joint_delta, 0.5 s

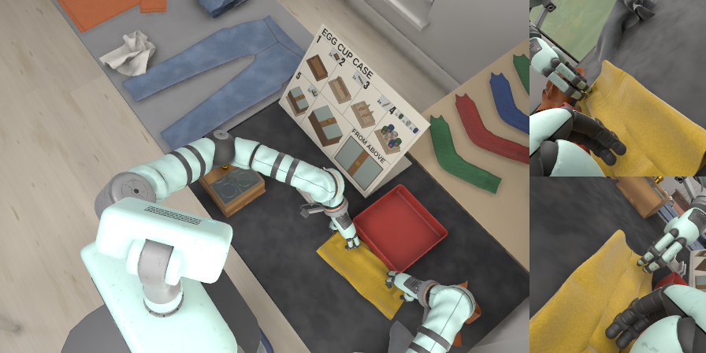R joints 49 40 -23 72 118 -107 -40, 541 -224 30, 0 0 -100, -8 100 0, 29, tips 13 19 105, 18 60 105, 4 61 105. L joints 66 29 -58 83 95 -66 -8, 511 -27 29, 0 0 -100, -15 99 0, 46, tips 13 -10 104, 18 -69 105, 3 -69 105. Torso joints 200. Base. Camera 122 -228 1228, 24 36 -90, 82 -57 0

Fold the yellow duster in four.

R496494500491489507488501t500500500i500500500m500499500 L493493498490493508489498t500498500i500502500m500502500
